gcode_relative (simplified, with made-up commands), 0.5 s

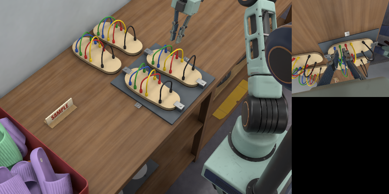R 528 -276 115, -3 35 -94, -100 -4 2, 16. Base. Camera -82 661 1191, 38 -46 -80, -77 -64 0

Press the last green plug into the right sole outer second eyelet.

G91 G1 X-0.8 Y8.7 Z95.5 A-10.2 B-0.4 C-0.1 S40.9
